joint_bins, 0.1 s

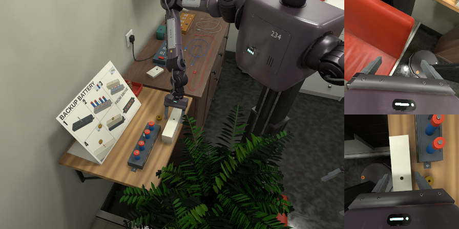R joints 62 73 -123 115 -11 -23 -110, 324 -250 918, 29 23 -93, 62 -79 0, 72. L joints -26 117 -90 120 56 15 -116, 138 446 1060, 49 -28 -83, -47 -88 3, 110. Torso joints 946. Base. Camera 816 441 1879, -39 -55 -74, -83 57 1

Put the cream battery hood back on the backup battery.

126 125 128 124 131 129 128 167 128 128 128 128 128 128 128 255 128 128 128 128
